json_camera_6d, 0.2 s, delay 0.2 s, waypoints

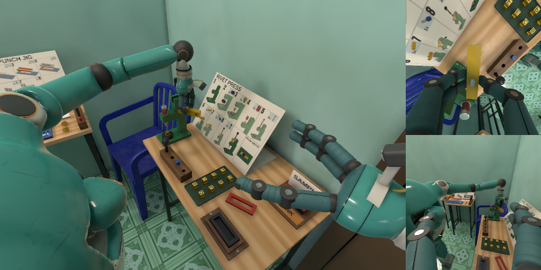R 110 30 306, -71 -40 59, 70 -47 53, 126, tips 0 -75 146, 12 74 147, -12 74 147. L -68 -105 857, 0 77 64, -34 60 -72, 14, tips 0 15 145, 12 -16 146, -12 -16 146. Base. Camera 670, 0 -77 -63
{"right": {"position": [0.110, 0.030, 0.306], "rotation": [-0.068, -0.787, -0.613, 0.705, -0.473, 0.529], "gripper": 0.126, "thumb": [0.000, -0.075, 0.146], "index": [0.012, 0.074, 0.147], "middle": [-0.012, 0.074, 0.147]}, "left": {"position": [-0.068, -0.105, 0.857], "rotation": [0.939, 0.222, -0.262, -0.344, 0.604, -0.719], "gripper": 0.014, "thumb": [0.000, 0.015, 0.145], "index": [0.012, -0.016, 0.146], "middle": [-0.012, -0.016, 0.146]}, "base": [0.000, 0.000, 0.000]}

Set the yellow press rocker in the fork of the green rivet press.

{"right": {"position": [0.110, 0.031, 0.306], "rotation": [-0.067, -0.789, -0.611, 0.705, -0.471, 0.530], "gripper": 0.126, "thumb": [0.000, -0.075, 0.146], "index": [0.012, 0.074, 0.147], "middle": [-0.012, 0.074, 0.147]}, "left": {"position": [-0.102, -0.181, 0.824], "rotation": [0.980, -0.120, 0.157, 0.197, 0.630, -0.751], "gripper": 0.000, "thumb": [0.000, -0.003, 0.137], "index": [0.012, 0.000, 0.140], "middle": [-0.012, -0.001, 0.141]}, "base": [0.000, 0.000, 0.001]}
